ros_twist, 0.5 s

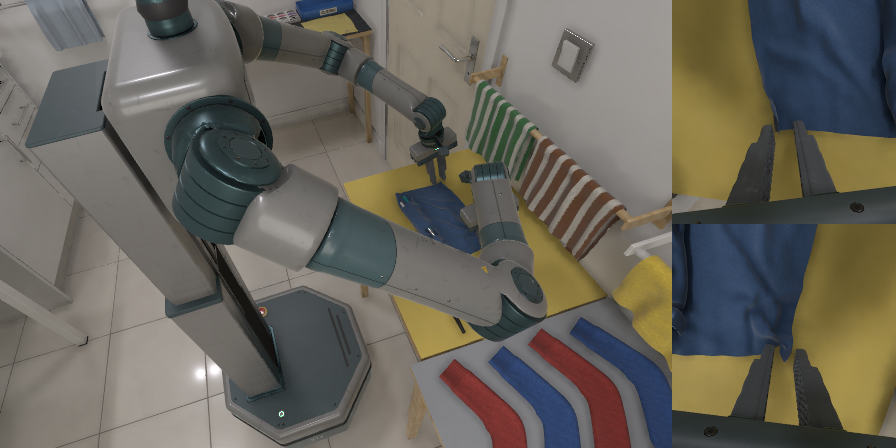R 636 -106 792, 23 0 -97, 97 -1 23, 22. L 622 163 792, 23 0 -97, -97 -8 -23, 22. Base. Camera 132 -585 1641, 12 63 -77, 95 -30 -9

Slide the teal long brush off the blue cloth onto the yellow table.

right_twist: {linear: {x: -0.067, y: -0.007, z: 0.064}, angular: {x: 0.00, y: 0.14, z: 0.05}}
right_gripper: {position: 0.029}
left_twist: {linear: {x: -0.069, y: -0.009, z: 0.066}, angular: {x: 0.00, y: 0.14, z: 0.00}}
left_gripper: {position: 0.022}
cmd_vel: {linear: {x: 0.000, y: 0.000}, angular: {z: 0.000}}
